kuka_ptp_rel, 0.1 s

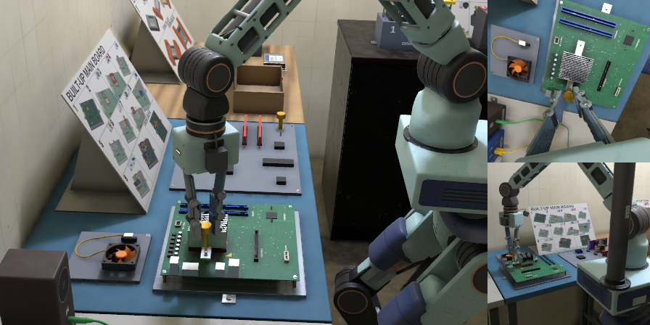R joints -23 37 16 92 -12 52 -81, 476 304 104, 0 1 -100, -83 -55 0, 22. Torso joints 337. Base. Camera 344 1208 727, 7 -88 -48, -100 -9 3

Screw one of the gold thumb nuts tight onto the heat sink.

PTP_REL {A1 -0.13, A2 0.21, A3 -0.04, A4 0.08, A5 -0.08, A6 -0.29, A7 0.16}
GRIP(19.1)
